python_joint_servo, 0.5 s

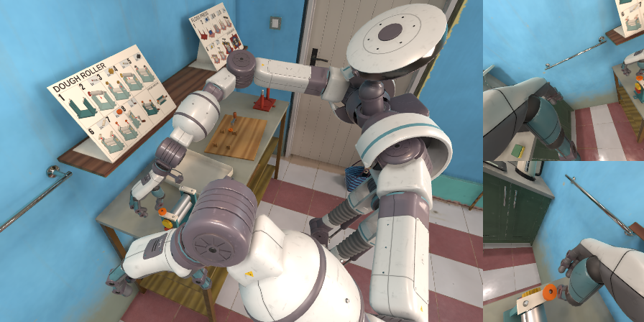R joints 122 9 -116 76 74 -43 56, 860 158 987, 0 0 -100, 91 41 0, 28, tips 20 38 152, 34 86 155, 9 86 155. L joints 75 67 -10 99 69 -100 13, 657 565 1294, 0 0 -100, -100 0 0, 119, tips 21 14 152, 30 -130 154, 6 -130 154. Torso joints 486. Base. Camera 516 785 1796, 1 -75 -67, -100 -1 0
right.servo_j([2.124, 0.162, -2.025, 1.319, 1.290, -0.748, 0.971])
right.gripper.move(0.028)
right.move_thumb(0.020, 0.038, 0.152)
right.move_index(0.034, 0.086, 0.155)
right.move_middle(0.009, 0.086, 0.155)
left.servo_j([1.311, 1.172, -0.181, 1.732, 1.208, -1.742, 0.224])
left.gripper.move(0.119)
left.move_thumb(0.021, 0.014, 0.152)
left.move_index(0.030, -0.130, 0.154)
left.move_middle(0.006, -0.130, 0.154)
torso.move(0.486)
base.move(0.000, 0.000, 0.000)

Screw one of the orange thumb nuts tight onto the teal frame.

right.servo_j([2.072, 0.194, -1.941, 1.334, 1.504, -0.645, 0.433])
right.gripper.move(0.041)
right.move_thumb(0.023, 0.025, 0.154)
left.servo_j([1.313, 1.171, -0.183, 1.730, 1.206, -1.743, 0.222])
